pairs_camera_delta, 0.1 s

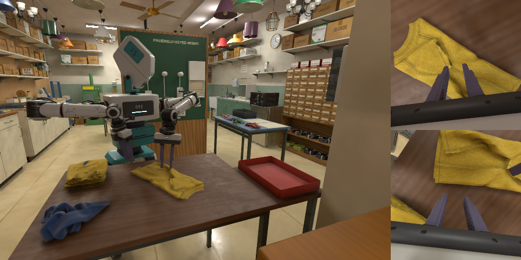R -341 147 997, 15 91 38, 74 16 -65, 39. L -146 182 980, -6 99 12, -100 -7 1, 33. Base. Camera 1306, 0 -97 -24

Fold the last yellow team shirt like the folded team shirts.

R: position x=-2 y=+4 z=+15 rotation rx=-0.2 ry=-0.1 rz=+0.7 grip=+3 | L: position x=-17 y=-6 z=+37 rotation rx=+0.0 ry=+5.4 rz=+1.3 grip=+3 | base forward=+0 left=+0 turn_left=+0.0
